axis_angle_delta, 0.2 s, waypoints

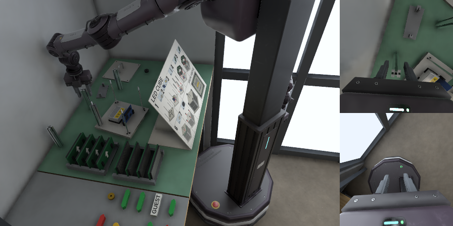R -40 -258 592, 0 0 -100, -100 0 0, 40. L 509 517 920, 0 0 -100, -52 -85 0, 42. Base. Camera -521 695 1724, 59 -37 -72, -59 -80 -8

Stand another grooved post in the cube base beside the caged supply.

right position: 0.0 0.0 0.0
left position: 0.0 0.1 -0.7; rotation: 0.81 -0.58 0.08 0.2
base: 0.0 0.0 0.0
